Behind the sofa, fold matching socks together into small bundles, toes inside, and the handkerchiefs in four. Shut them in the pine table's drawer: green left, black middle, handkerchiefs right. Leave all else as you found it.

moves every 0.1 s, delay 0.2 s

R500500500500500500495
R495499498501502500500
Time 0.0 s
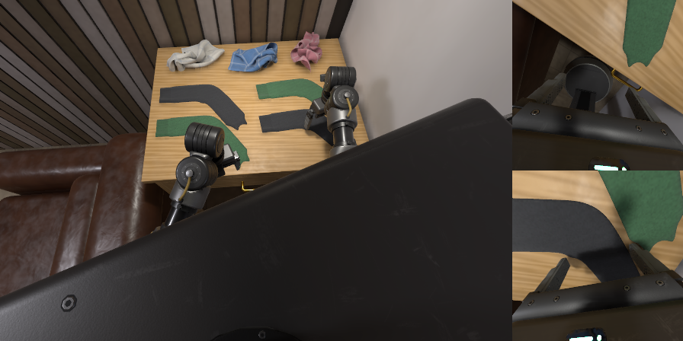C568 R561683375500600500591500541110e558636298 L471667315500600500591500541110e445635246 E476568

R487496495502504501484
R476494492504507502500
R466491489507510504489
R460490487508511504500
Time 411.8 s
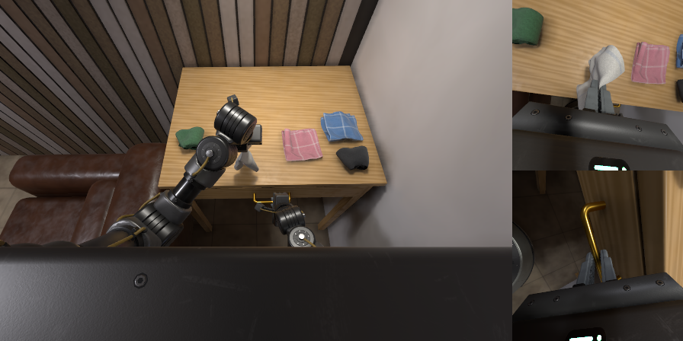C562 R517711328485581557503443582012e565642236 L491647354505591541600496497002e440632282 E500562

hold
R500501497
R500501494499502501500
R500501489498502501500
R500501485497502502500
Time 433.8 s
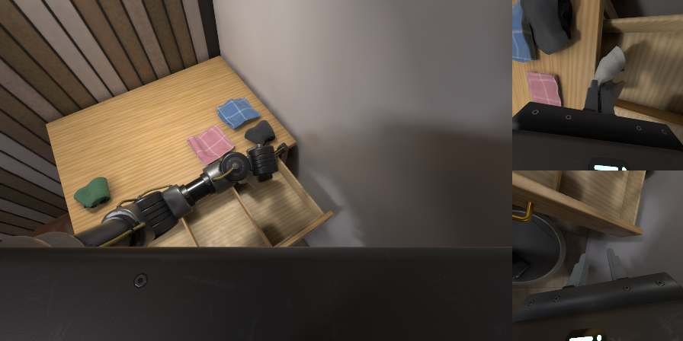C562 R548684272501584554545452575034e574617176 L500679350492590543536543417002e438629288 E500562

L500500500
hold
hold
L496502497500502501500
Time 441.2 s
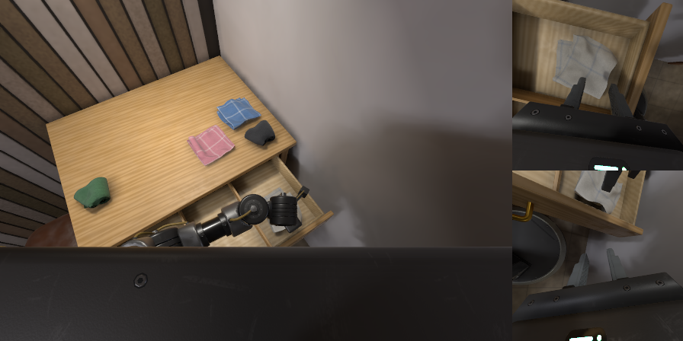C562 R548684272501584554545452575034e574617176 L525690308517595524554512417043e445637268 E500562

L484481506505503501500
L486485505504503501500
L490489504503502501500
L494495503
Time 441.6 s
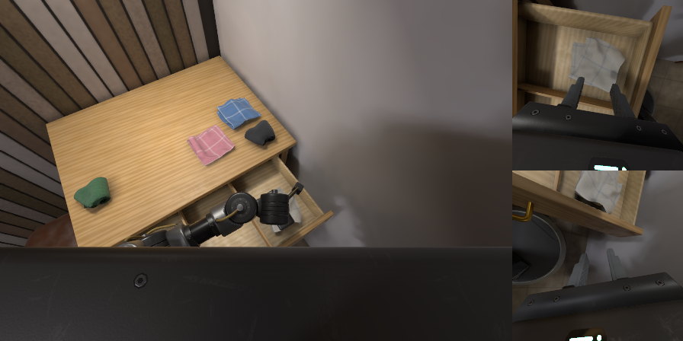C562 R548684272501584554545452575034e574617176 L519682311517594530550518415048e440638267 E500562

hold
L500500500
hold
hold
B500500503
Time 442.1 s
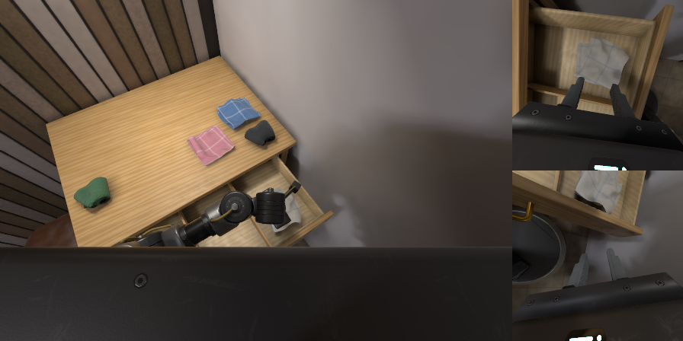C562 R548684272501584554545452575034e574617176 L518681311517594531549519415048e439638266 E500562

B500500512
B500500527
L499500501 B500500541
B500500553
R499500501 B500500562
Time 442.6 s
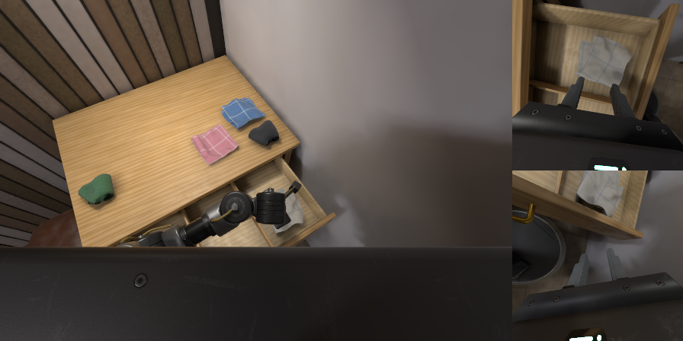C562 R548684272501584554545452575034e574617176 L518681311516594531549520415048e439638267 E500562

L499500499 B500500568
B500500572
B500500574
B500500572
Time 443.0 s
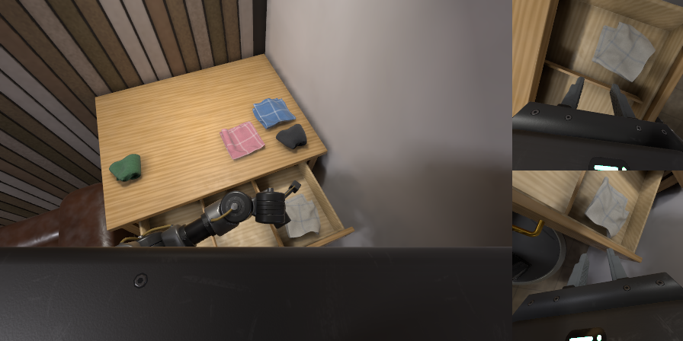C562 R548684272501584554545452575034e575618178 L517681311517594531549519415048e437638264 E500562

B500500566
B500500558
B500500549
B500500537
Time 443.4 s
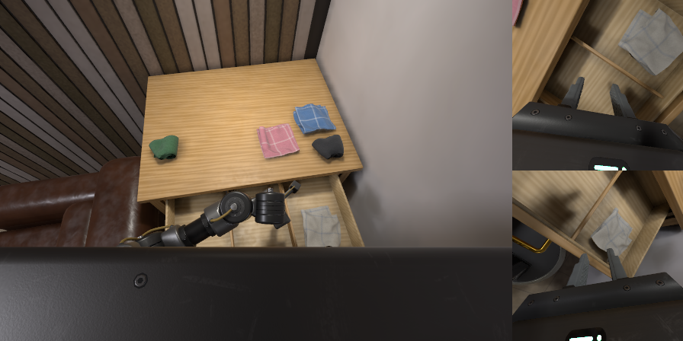C562 R548684272501584554545452575034e574618176 L517681311517594531549519415048e439638266 E500562

B500500524
R500500499 L501500500
R501500499
hold
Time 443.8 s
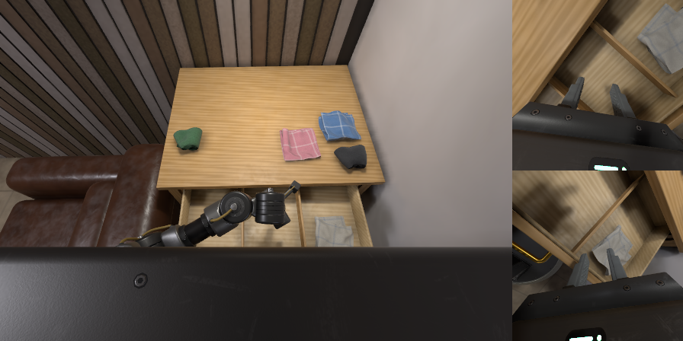C562 R548684272501584554545452575034e574618176 L517681311517594531549519415048e439638266 E500562

hold
hold
hold
R503500503499499499500 L493496504502501501504
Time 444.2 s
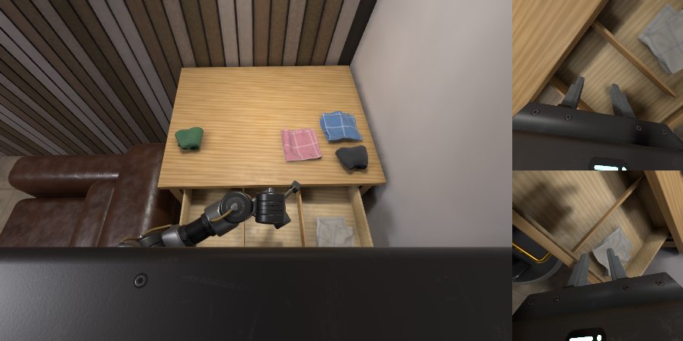C562 R548684272501584554545452575034e574617176 L518681311517594531549519415048e439638266 E500562

R508500507498498497494 L486492508504501501510
R513500512496497495500 L477487514507502502500
R516501515495496494490 L470484517509503503505
R517502516495496493500 L466482520509504503500
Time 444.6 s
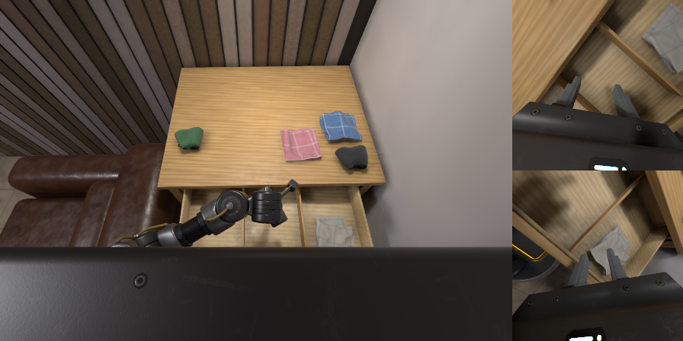C562 R551684274503586551542452577028e573620178 L512678314516592536548525416058e434638268 E500562

R517503515495496493497 L466483521508504504505
R517503514494495494500 L467483522508504504500
R518504513494495495500 L468483522507504504505
R518504513494495496500 L468484522506504504500
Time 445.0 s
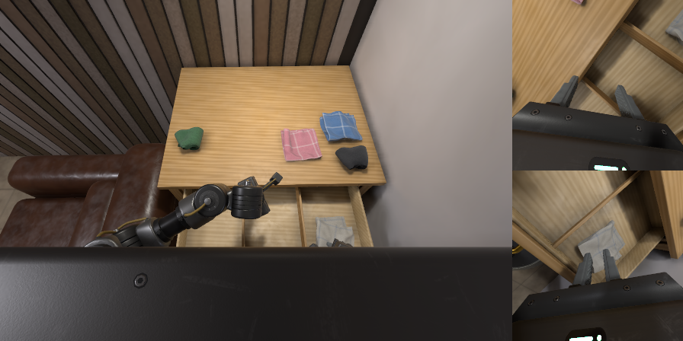C562 R559685281508589544531455584021e571625185 L497670324513587547541539417073e423636271 E500562

R518504512495495496496 L468485522504503504505
R518504511495496497500 L468485524504504505500
R518506510495496497500 L469485525503504505506
R517507510494495497500 L470486525503504505500
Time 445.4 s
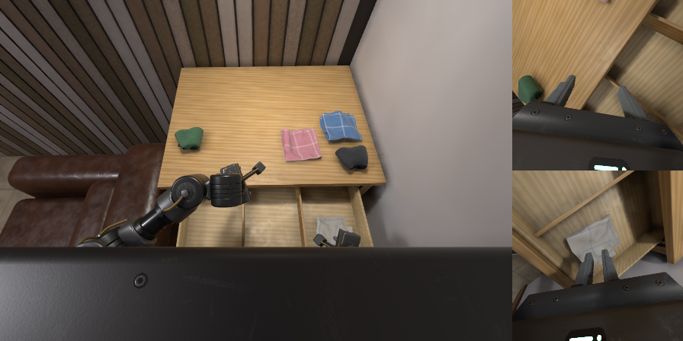C562 R565687285510592539524460588017e573629193 L486665332511585551534545417078e418637266 E500562

R517508510494495497497 L470486525503504505505
R516508510495495498500 L469486526503504505500
R516509509495496498500 L469486526503503505504
R516509508495496498500 L470486526503503505500
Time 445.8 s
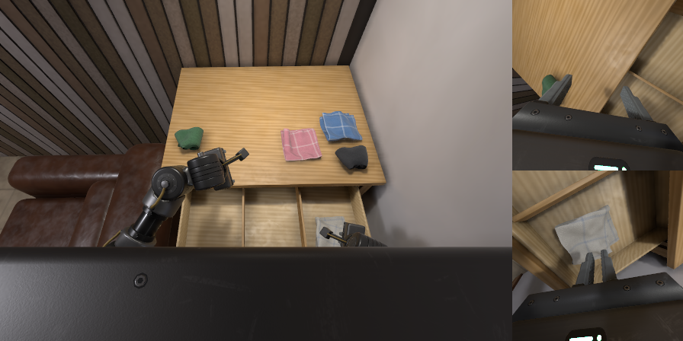C562 R572690289511594533517466593014e579632199 L473659342509584553526550417089e424639260 E500562

R515510509495495498497 L470487527502504506505
R515511508495495499500e478506507 L470488527502504506500
R515512508495496499500e477507510 L470488528502503506504
R514513507495496499500 L469487528502503506500
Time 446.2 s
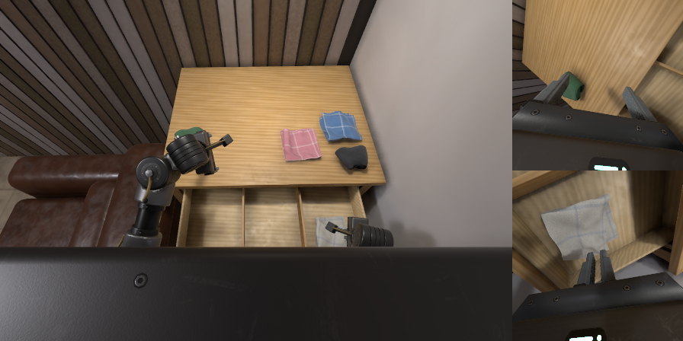C562 R578694293512596526510473596011e575634202 L461654353506583555517554418098e432640261 E500562

R513514508495496499497 L470487528502503506503
R514516507495496499500 L471488529502503506500
R514518507495496500495 L471488530502502507503
R512521507495496500500 L471489530501502507500
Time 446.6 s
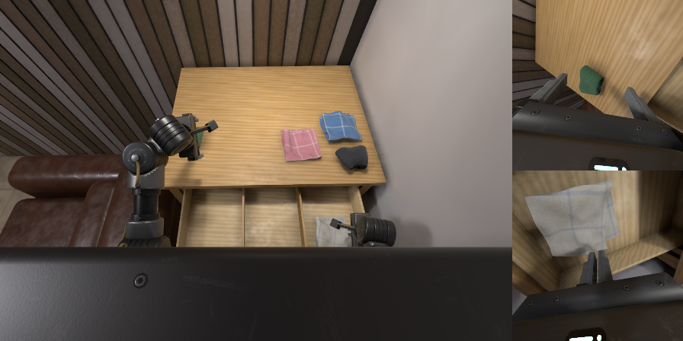C562 R584700296512597520504479598005e569637209 L449650364502582558509557418105e434637270 E500562

R511522507495497500500 L472491529501502508500
R510519505496497500500 L477492524501502506500
R508514504 L483494517501501505500
R504507502499499500500 L492496509
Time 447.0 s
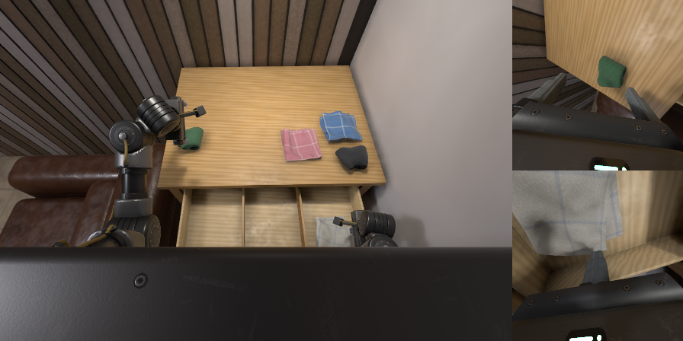C562 R589709298510598514499486599000e567639216 L438646376496581559501559419108e426632280 E500562

hold
hold
hold
hold
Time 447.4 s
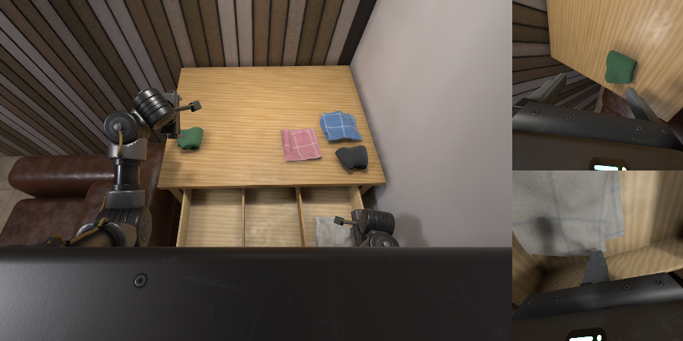C562 R590711299510599513498487599000e567640218 L436645378494580559499559419108e423631282 E500562

R501503500
R502506500499500499500
R503510500499500498500
R504512500499500498500 L500500500
R503511500499501498500
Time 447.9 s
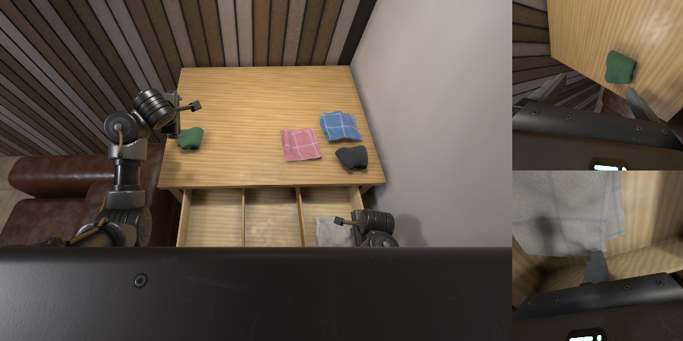C562 R591712299511599512498488599000e570640219 L436645378494580559499559419108e423631282 E500562

R502508500499501498500
hold
hold
R500500500
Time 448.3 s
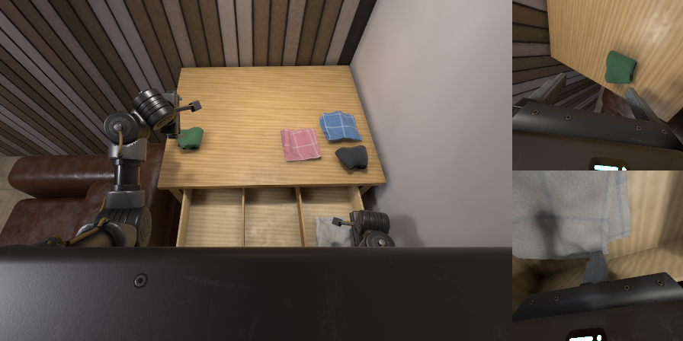C562 R592716299514598511499489599000e573640220 L436645378494580559499559419108e423631282 E500562

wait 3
R500501500
hold
R500501500
R500501500
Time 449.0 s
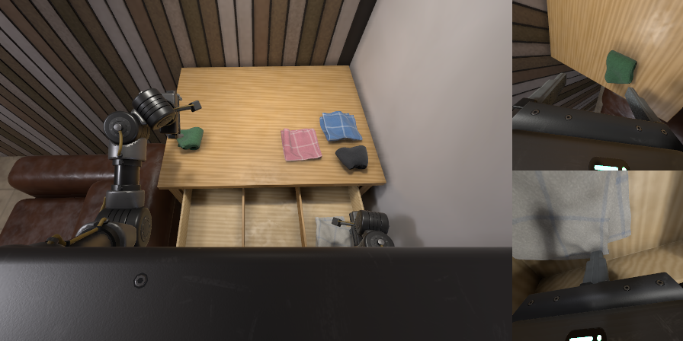C562 R592717299514598511499489599000e573640220 L436645378494580559499559419108e423631282 E500562

R500502500
hold
hold
hold
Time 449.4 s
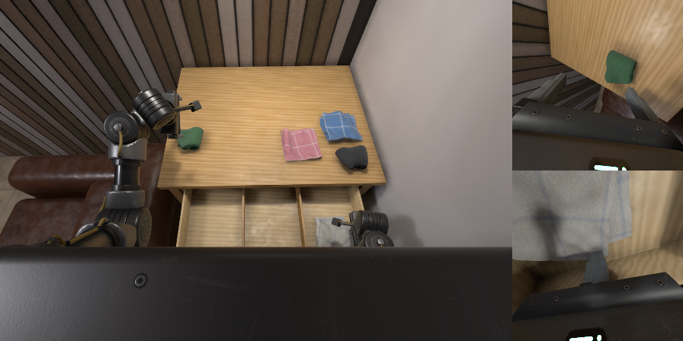C562 R592717299514598511499489599000e573640220 L436645378494580559499559419108e423631282 E500562

R500500502
R500501505
R499501508
R499501508
R499501508
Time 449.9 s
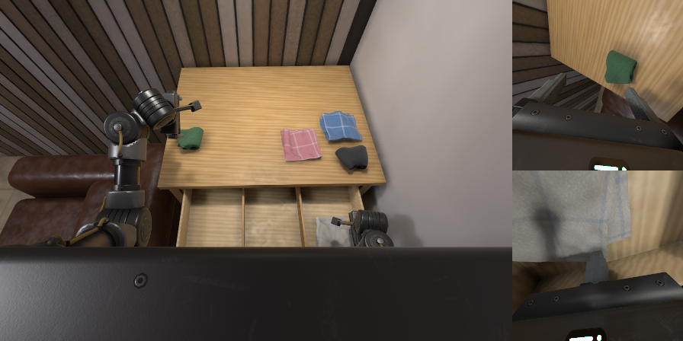C562 R592718301514598511499489599000e573640222 L436645378494580559499559419108e423631282 E500562

R499501508
R499501509
R500502508
R500502509
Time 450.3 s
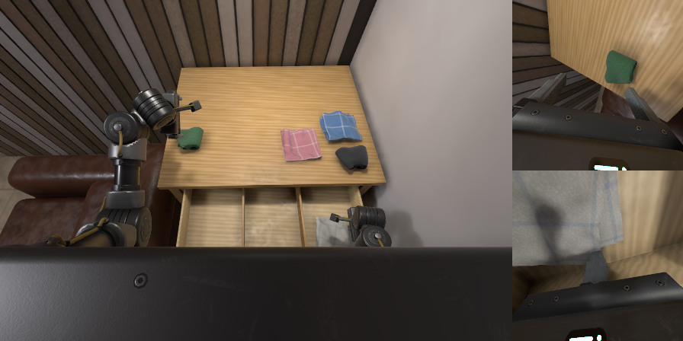C562 R591718304514598511499489599000e573641225 L436645378494580559499559419108e423631282 E500562

R499501509
R499501507
hold
hold
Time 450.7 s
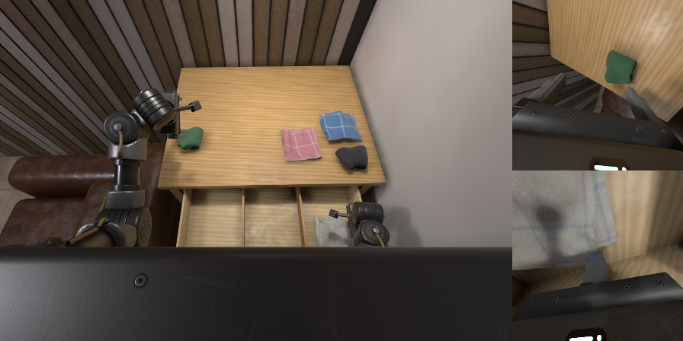C562 R591718307514598511499489599000e574641228 L436645378494580559499559419108e423631282 E500562

hold
R499501501
R499501504 L500500500
R499501507
R499501509
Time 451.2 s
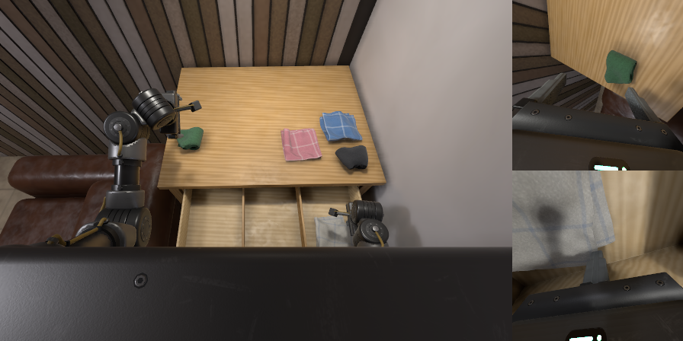C562 R591718308514598511499489599000e574641229 L436645378494580559499559419108e423631282 E500562

R499501509
R499501509
R499501509
R499501509
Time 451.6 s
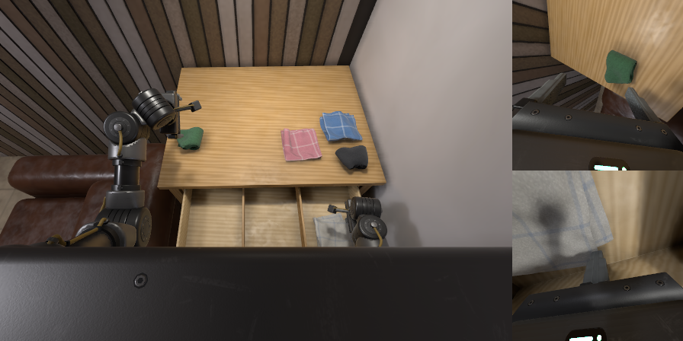C562 R590718312514598511499489599000e574641232 L436645378494580559499559419108e423631282 E500562

R500501508
R500501506
hold
hold
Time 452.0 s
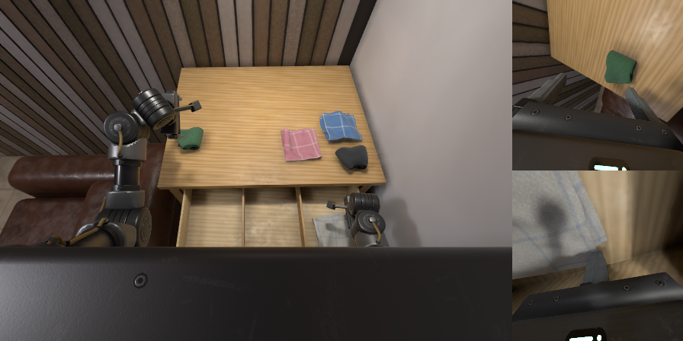C562 R590718315514598511499489599000e575642235 L436645378494580559499559419108e423631282 E500562

hold
R499493499500499500500
R499483498
R499471497502499500500
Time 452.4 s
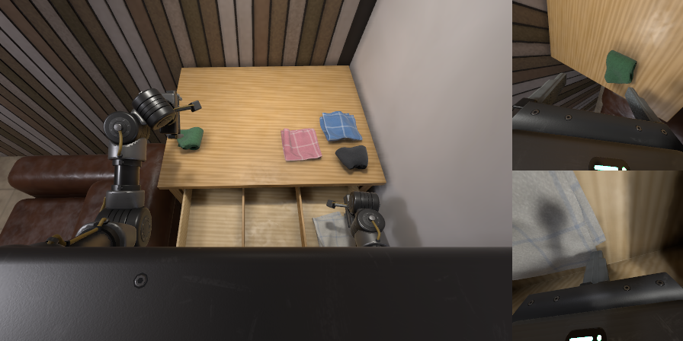C562 R590717315514598511498490599000e575642235 L436645378494580559499559419108e423631282 E500562

R499464497503499501510
R498460497504499501500
R497459498505500500522
R496459499505500500500
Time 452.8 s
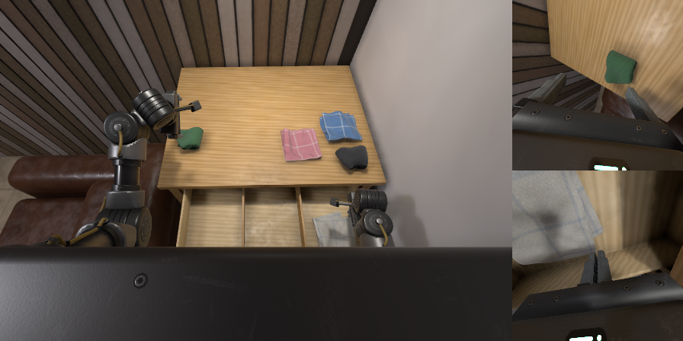C562 R590704314513598514497486599010e575641229 L436645378494580559499559419108e423631282 E500562

R496459500506500500514
R498459501507500501500
R499459504508499500514
R500460510508499500500e495501500
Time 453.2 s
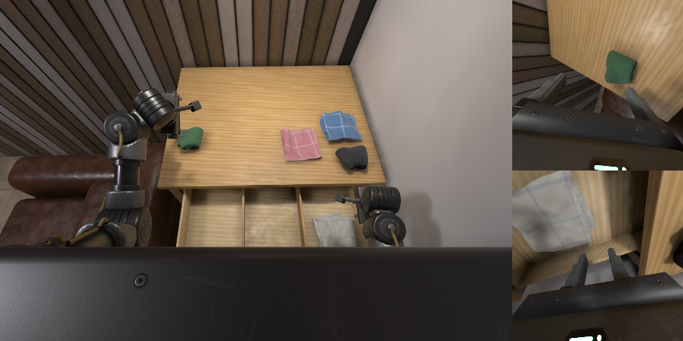C562 R588687314513597523497477597038e574641224 L436645378494580559499559419108e423631282 E500562

R501462516508500499513e500501507
R502464522509500500500e499502514
R502466525508500500512e500502519
R501467528508499500500e501503524
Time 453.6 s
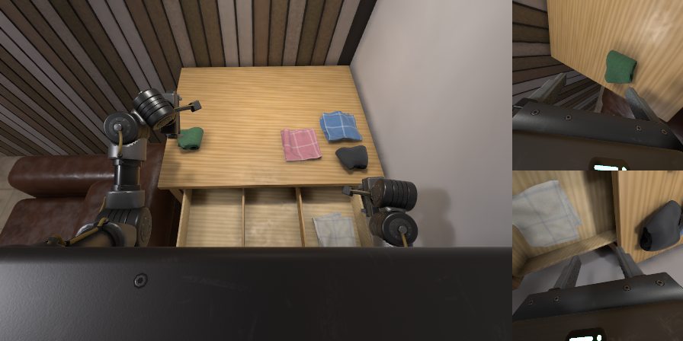C562 R589672320513593534496466594065e572641226 L436645378494580559499559419108e423631282 E500562

R501469529507499499512e503502528
R502471531505500499500
R503473532504500500510
R503475534503500501500
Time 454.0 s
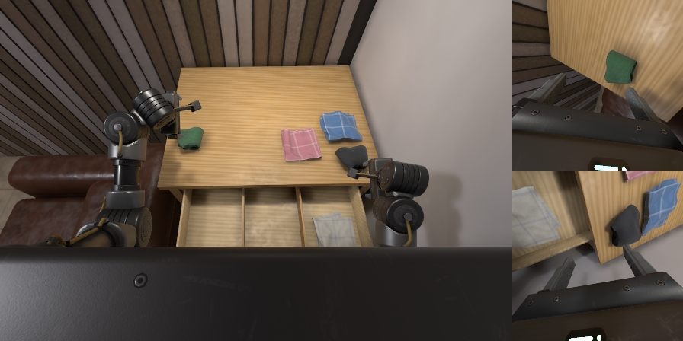C562 R589659331513589543495458590089e574642237 L436645378494580559499559419108e423631282 E500562

R503478534503500501508
R503480536502500501500
R503482536502499501503
R503486530
